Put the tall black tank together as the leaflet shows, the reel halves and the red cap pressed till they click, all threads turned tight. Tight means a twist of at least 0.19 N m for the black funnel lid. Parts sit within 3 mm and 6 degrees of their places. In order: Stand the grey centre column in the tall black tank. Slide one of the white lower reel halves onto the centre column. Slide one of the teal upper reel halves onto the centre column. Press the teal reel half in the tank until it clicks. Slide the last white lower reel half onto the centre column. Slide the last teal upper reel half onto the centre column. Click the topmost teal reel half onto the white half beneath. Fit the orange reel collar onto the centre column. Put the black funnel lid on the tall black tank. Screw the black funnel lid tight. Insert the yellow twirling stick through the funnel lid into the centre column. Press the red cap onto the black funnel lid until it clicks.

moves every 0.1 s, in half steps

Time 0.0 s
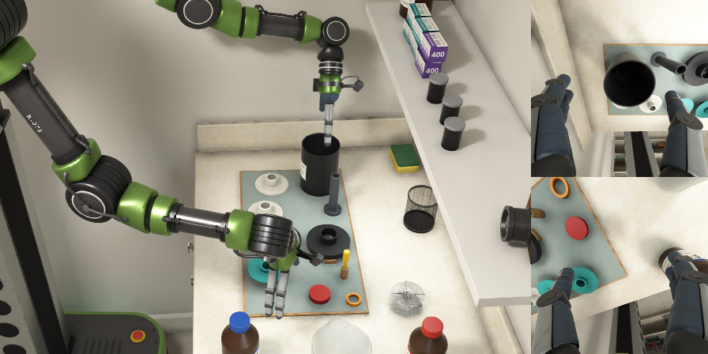C540 R513788506505600502467504406126t500425646i512574647m488574647e420723510 L543771630500600500495500400126t500575645i512426647m488426647e460689639

R498498500t500501500i500499500m500499500 L494496499t500499500i500501500m500501500
R499494508500500498500t500509500i500491500m500491500 L493494493500498498500t500491500i500509500m500509500
R504486519502502496500t500512500i500488500m500488500 L488488483498496496500t500488500i500512500m500512500
R512472540503506494500t500511500i500489500m500489500 L478482461497490490500t500489500i500511500m500511500
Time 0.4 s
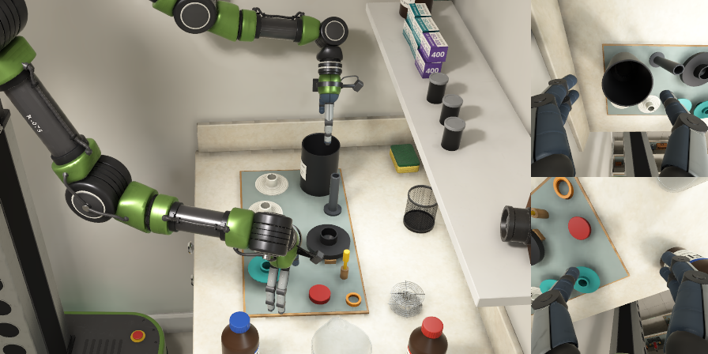C540 R513787508506600503466505406111t500435646i512564647m488564647e420723511 L542771629502600500496500400112t500565646i512436647m488436647e459692639

R519456561505508491500t500510499i500490499m500490499 L469474440494484483500t500489500i500511500m500511500
R525444579507512489500t500511500i500489500m500489500 L458468425492480479500t500489500i500511500m500511500
R530434594510512485500t500511500i500489500m500489500 L447464421491474475500t500489500i500511500m500511500
R533428602510514483500t500512500i500488500m500488500 L434464426489472473500t500489500i500511500m500511500
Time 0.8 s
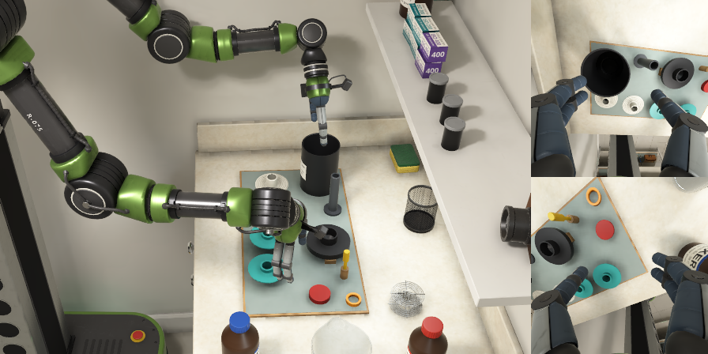C540 R518779520513599506461510409086t500448646i512551647m488551647e418725514 L536766617514599497508496400087t500553646i512449647m488449647e443710634

R534424607510514483500t500511500i500489500m500489500 L420472443489470471500t500489500i500511500m500511500
R536424609510516483500t500511500i500489500m500489500 L407480465489470469500t500489500i500511500m500511500
R538422609512516481500t500511500i500488500m500488500 L396492494489470471500t500489500i500511500m500511500
R538424611512514481500t500512500i500488500m500488500 L394500516489472473500t500489500i500512500m500512500
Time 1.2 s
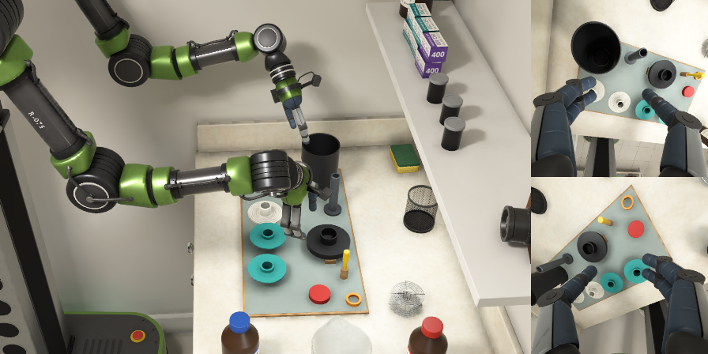C540 R525766538523597510455519413059t500461646i512538647m488538647e417725519 L522763612531595495523488403061t500540646i512461647m488461647e419725631

R536422611512514481500t500512500i500488500m500488500 L405504525491476477500t500488500i500512500m500512500
R536424611510514483500t500506500i500496500m500496500 L425506524492482481500t500493498i500506499m500506499
R536424609510516483500t500513497i500489498m500489498 L452504517t500498500i500502500m500502500
R538424609510514481500t500505500i500495500m500495500 L473504509499494494500t500493498i500506499m500506499
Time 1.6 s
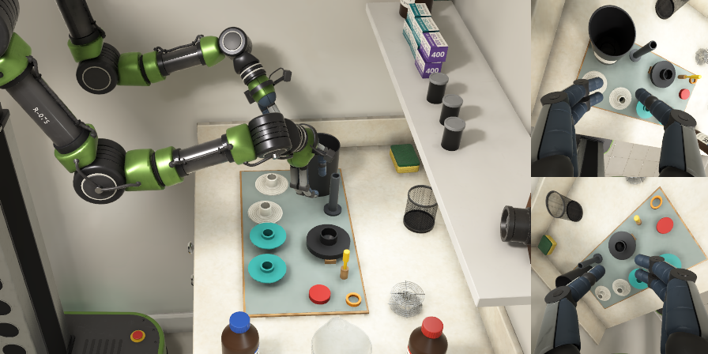C540 R531754556533594513450529418036t500474645i512527646m488527646e419724524 L511764615540591495531481407045t500531645i512469647m488469647e399731632

R538426609512514481500t500513497i500490498m500490498 Lt500480494i500515496m500515496
R535428603512514483500t500499501i500500501m500500501 Lt500498500i500502500m500502500
R528438588510512485500 L496498502t500505502
R521450567507510489500
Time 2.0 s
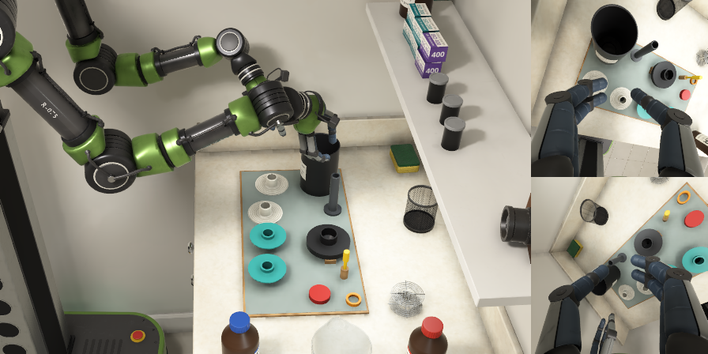C540 R537743572542590515447538424032t500476645i512524647m488524647e422722530 L510764616541591495531481407035t500526645i512474646m488474646e397731632

R511468544i500501500m500501500
R505482525
hold
R500494502500500498500 L498500498
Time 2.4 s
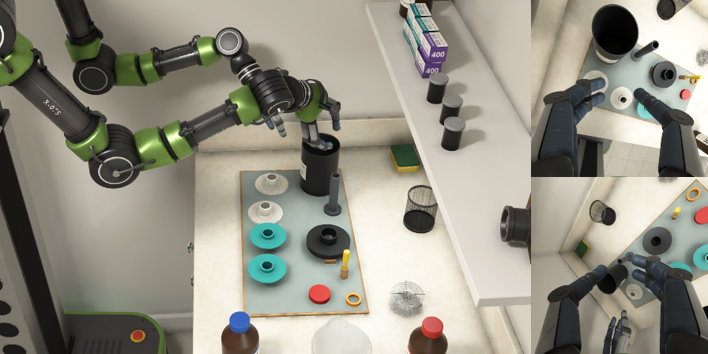C540 R539740577544588516446540426033t500474645i512525647m488525647e424721533 L510764616541591495531481407039t500529646i512472646m488472646e396731632

hold
R498498500500500498500
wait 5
R496498500
R494496497 L496496498
hold
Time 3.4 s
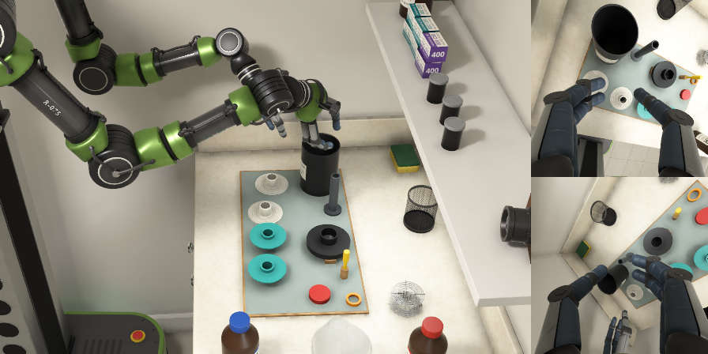C540 R539740577545588516447540426033t500474645i512525647m488525647e424722533 L510764616541591495531481407039t500529646i512472646m488472646e396731632

hold
hold
R498498500
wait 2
B502494507
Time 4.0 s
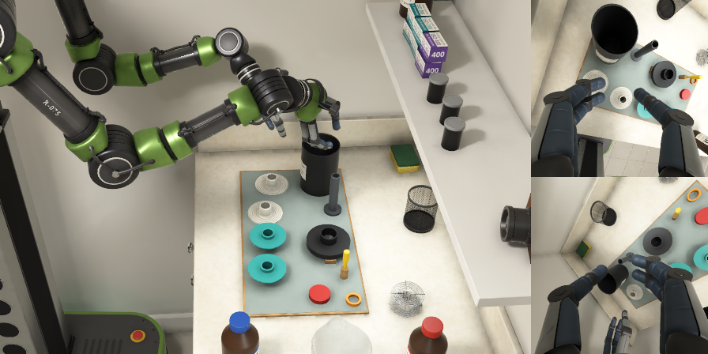C540 R539740577545588516447540426033t500474645i512525647m488525647e424722533 L510764616541591495531481407039t500529646i512472646m488472646e396731632

B505482522
B509467540
B512456553
B515449562
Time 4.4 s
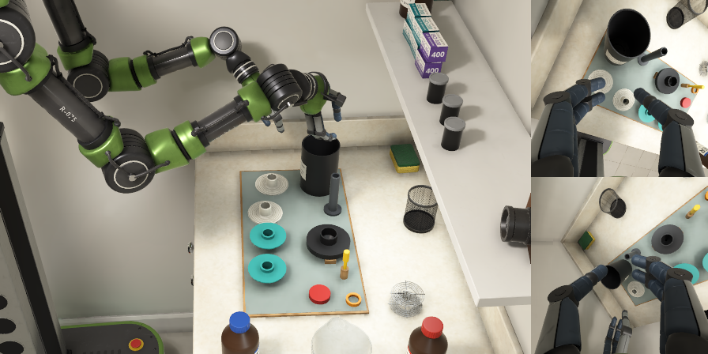C540 R541740585542588521457540419033t500474645i512525647m488525647e432722527 L508764620541591500543481412039t500529646i512472646m488472646e394731623

B516447564
B516450561
B513458552
B509469539
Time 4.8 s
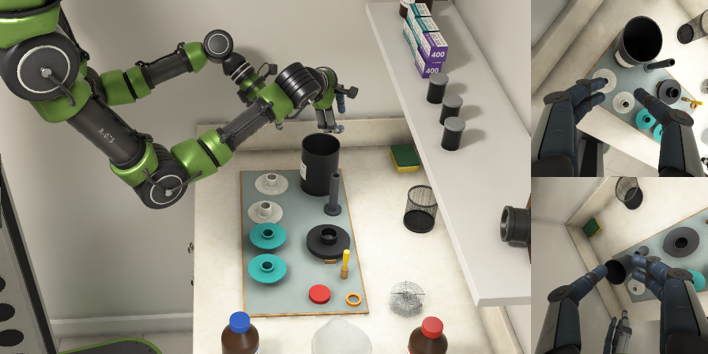C540 R545740594538588529471541413033t500474645i512525647m488525647e447721519 L506764622540591508558482420039t500529646i512472646m488472646e392731607

B505483522
hold
hold
hold
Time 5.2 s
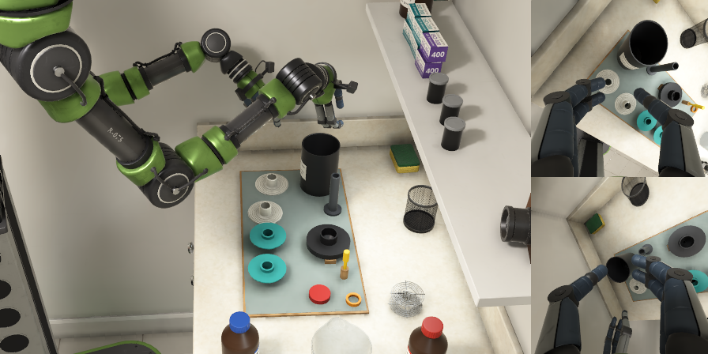C540 R544740598537588529473540412033t500474645i512525647m488525647e450722519 L504764625540591509560481422039t500529646i512472646m488472646e392732603

hold
hold
hold
hold
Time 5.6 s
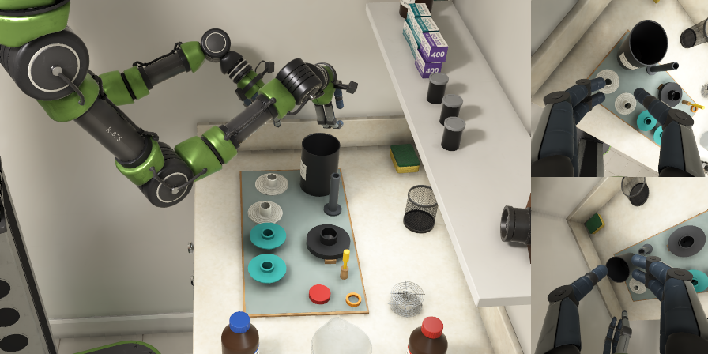C540 R544740597537588529473540413033t500474645i512525647m488525647e450722518 L505764625540591509560481422039t500529646i512472646m488472646e392731603

hold
hold
hold
R498500499 L498502499
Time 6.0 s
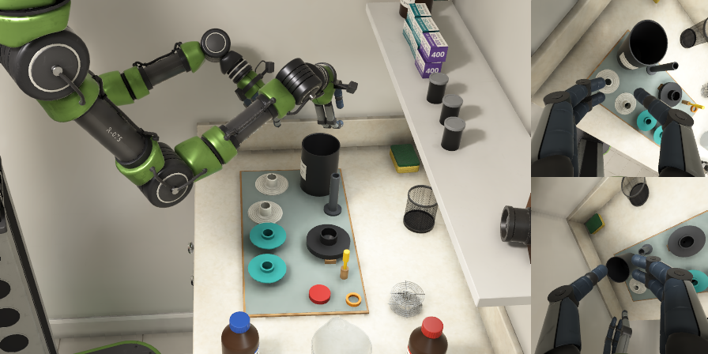C540 R544740597537588529473540412033t500474645i512525647m488525647e450722518 L505764625540591509560481422039t500529646i512472646m488472646e392731603

R499510497e504510502 L499510497e504512502
R499524497e504524502 L501524498e504526502
R499540497e502540501 L499540497e504542502
R498554499e502550501 L498552499e502550501
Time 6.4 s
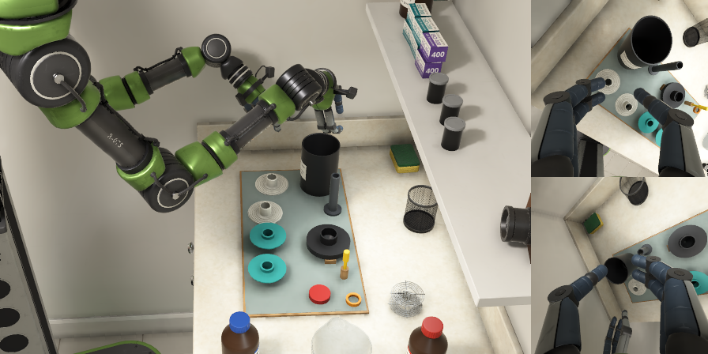C540 R544744597537588529473540412033t500474645i512525647m488525647e450725518 L505768625540591509560481422039t500529646i512472646m488472646e392735603

R498564499e500554500 L498562499e502554501
R498564499e500556500 L498564499e502554501
R498560499e500554500 L498560499e502554501
R497552496e502554501 L496554498e502554501
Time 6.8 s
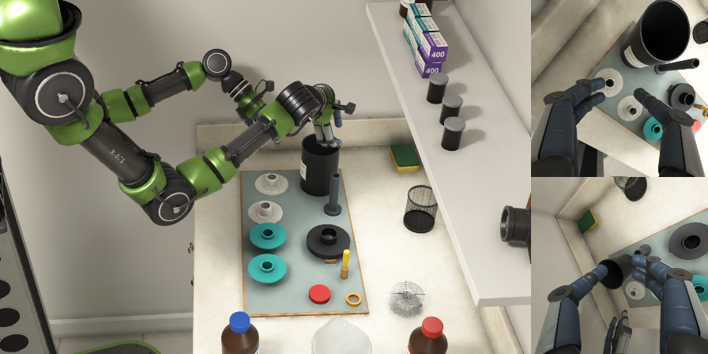C540 R544755597537588529473540412033t500474645i512525647m488525647e449734518 L505779625540591509560481422039t500529646i512472646m488472646e392744603

R497552496e502554501 L496552498e502554501
R497552496e502554501 L498552499e504554502
R498554499e504554502 L499552497e504554502
R498552499e504554502 L499552497e504554502
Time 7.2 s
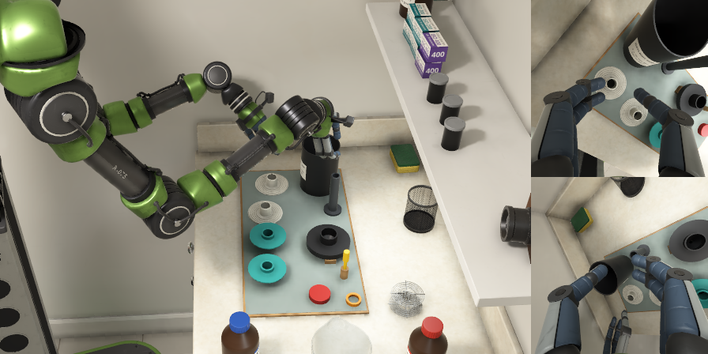C540 R544764597537588529473540412033t500474645i512525647m488525647e449743518 L505788625540591509560481422039t500529646i512472646m488472646e392753603

R498552499e504554502 L499552497e504554502
R498552499e504554502 L498552499e504554502
R498552499e502554501 L498552499e504554502
R498552499e502554501 L498554499e504554502
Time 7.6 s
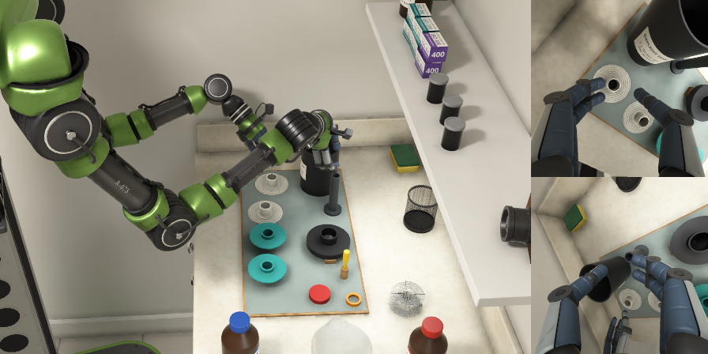C540 R544773597537588529473540412033t500474645i512525647m488525647e449752518 L505797625540591509560481422039t500529646i512472646m488472646e392762603

R498550499e504554502 L498550499e504554502
R498542499e505552503 L498542499e504554502
R499530497e505542503 L498528499e505544503
hold
